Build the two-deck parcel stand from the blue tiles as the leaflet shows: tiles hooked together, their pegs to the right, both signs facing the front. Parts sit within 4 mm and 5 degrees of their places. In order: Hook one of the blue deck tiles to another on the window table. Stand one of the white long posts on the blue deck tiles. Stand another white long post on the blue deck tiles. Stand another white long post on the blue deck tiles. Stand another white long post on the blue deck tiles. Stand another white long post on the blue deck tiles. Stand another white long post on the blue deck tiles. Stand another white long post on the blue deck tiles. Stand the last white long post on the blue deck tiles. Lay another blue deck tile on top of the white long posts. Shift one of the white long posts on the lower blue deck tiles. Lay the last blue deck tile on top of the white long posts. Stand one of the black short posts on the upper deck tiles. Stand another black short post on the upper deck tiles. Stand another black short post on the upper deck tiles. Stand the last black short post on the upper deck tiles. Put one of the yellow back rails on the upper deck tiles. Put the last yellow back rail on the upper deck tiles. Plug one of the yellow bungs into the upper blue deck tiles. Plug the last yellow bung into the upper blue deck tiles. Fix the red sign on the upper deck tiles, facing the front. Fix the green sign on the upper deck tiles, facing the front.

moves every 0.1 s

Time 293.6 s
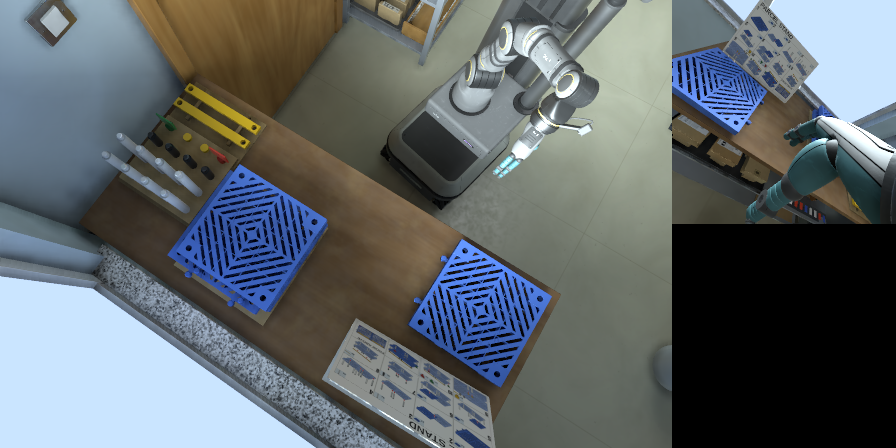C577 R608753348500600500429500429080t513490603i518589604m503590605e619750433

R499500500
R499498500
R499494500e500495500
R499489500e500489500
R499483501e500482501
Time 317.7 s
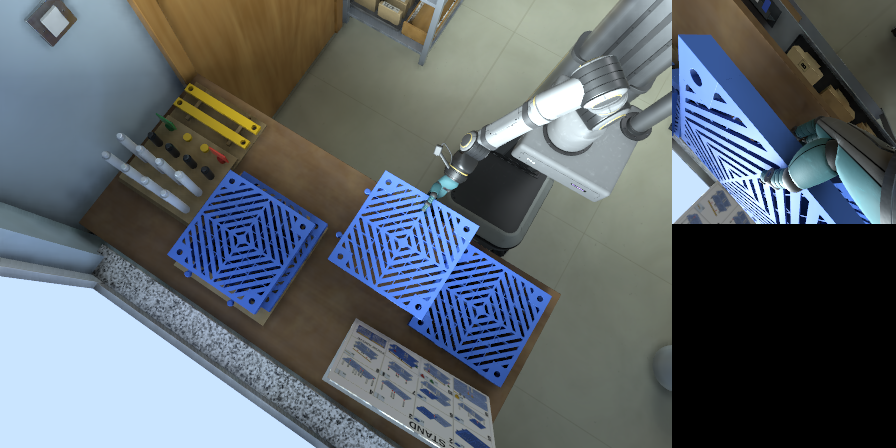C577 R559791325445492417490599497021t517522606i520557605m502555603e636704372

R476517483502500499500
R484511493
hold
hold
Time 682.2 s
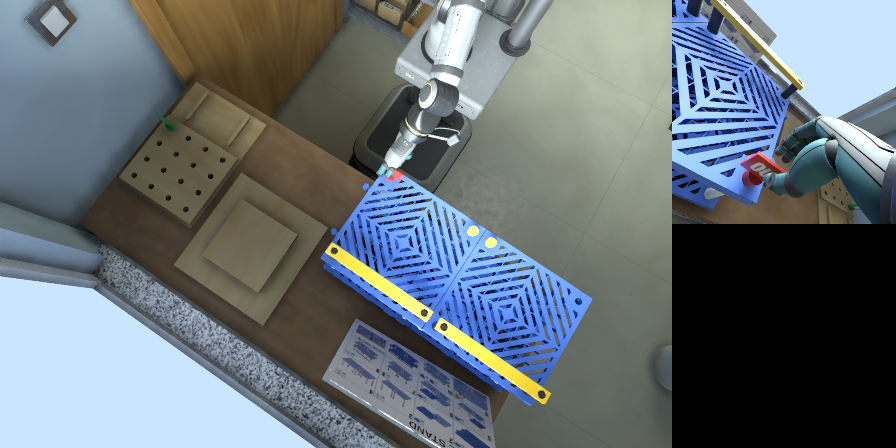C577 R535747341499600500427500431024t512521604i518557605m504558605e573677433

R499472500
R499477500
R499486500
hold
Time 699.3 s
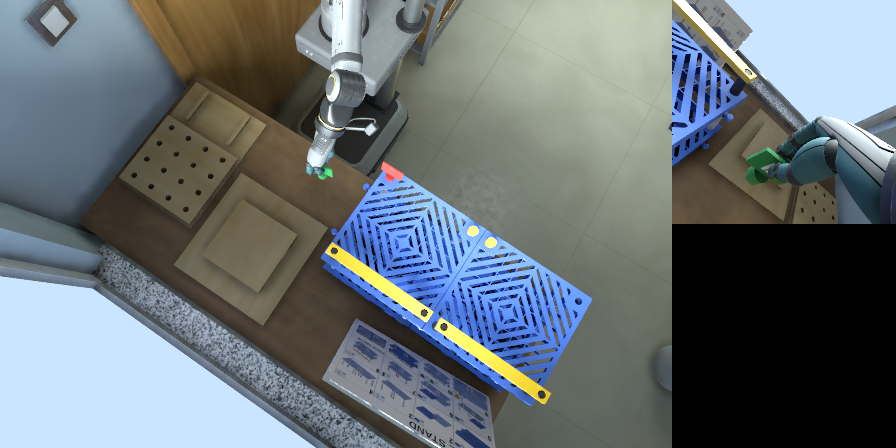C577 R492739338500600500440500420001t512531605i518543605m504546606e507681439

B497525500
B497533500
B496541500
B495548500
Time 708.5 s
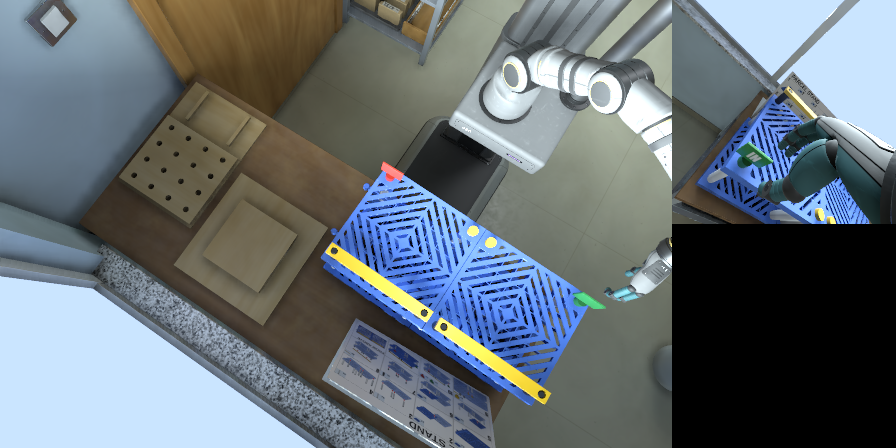C577 R653731273498600502430500428045t513510605i518568605m503568606e638693363

R526480539
R520485531
R511491518
hold
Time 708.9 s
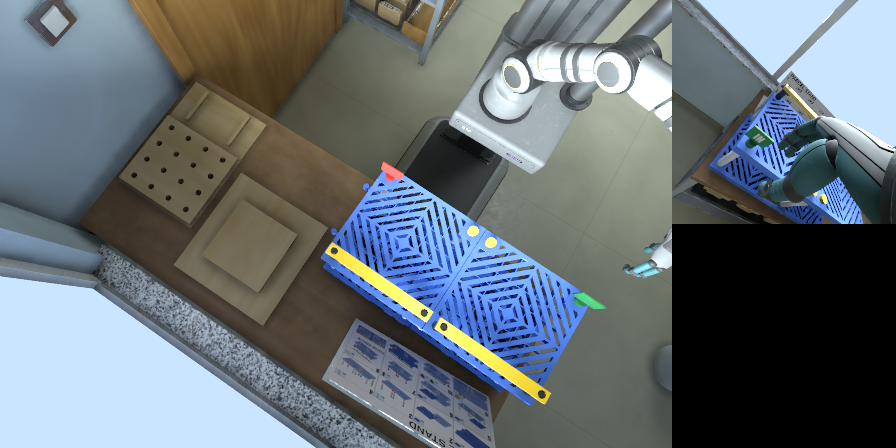C577 R659727283497600502430500428045t513510605i518568605m503568606e639687371

hold
hold
hold
hold
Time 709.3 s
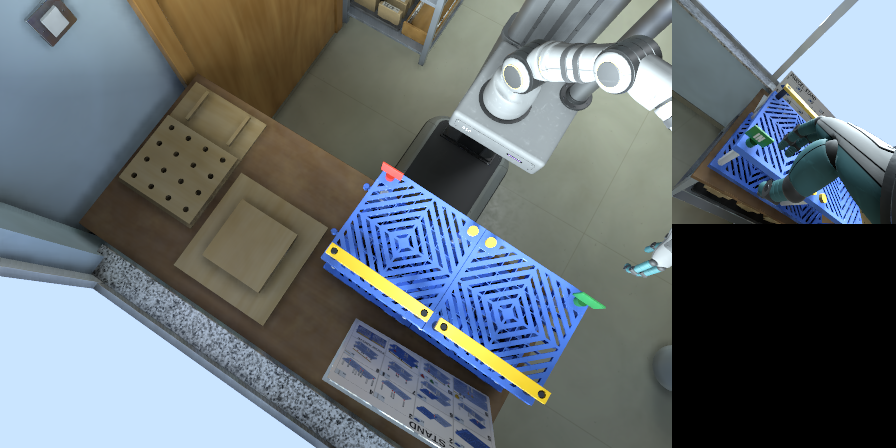C577 R659727284497600503430500428045t513510605i518568605m503568606e639687371

hold
hold
hold
hold
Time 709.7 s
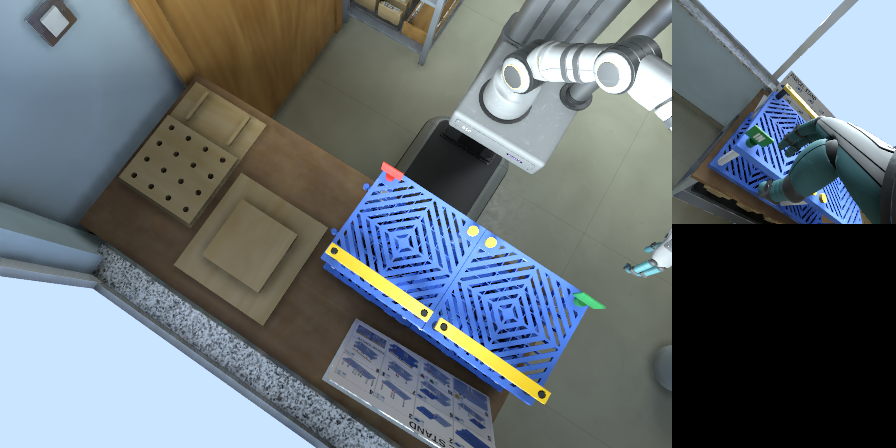C577 R659727284497600503430500428045t513510605i518568605m503568606e639687371

done
